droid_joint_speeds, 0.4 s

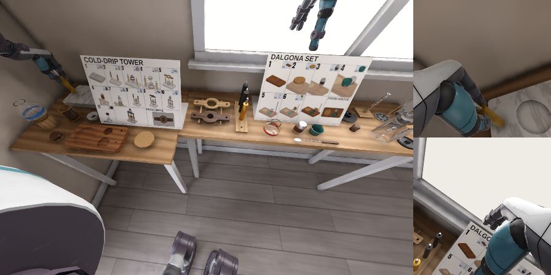R joints 117 38 -61 103 68 -88 40, 781 -77 383, -1 1 -100, 94 34 0, 119, tips 21 -14 152, 30 130 154, 6 130 155. L joints -7 82 40 67 83 -52 1, 564 964 133, 0 1 -100, -88 -47 0, 8, tips 21 -37 153, 24 -75 155, 9 -55 79. Torso joints 377. Base. Camera 220 25 554, 52 19 -83, 35 -94 0

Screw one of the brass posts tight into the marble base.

[0.00, 0.00, 0.00, 0.00, 0.00, 0.00, 0.00, 0.00, 0.000, 0.000, 0.000, 0.000, 0.000, 0.000, 0.000, 0.000, 0.000, 0.13, 0.27, -0.52, -0.47, 1.33, -0.07, -1.60, 1.00, 0.000, 0.007, 0.001, -0.002, -0.008, 0.001, 0.000, 0.001, 0.018, 0.000, 0.000, 0.000, 0.000]
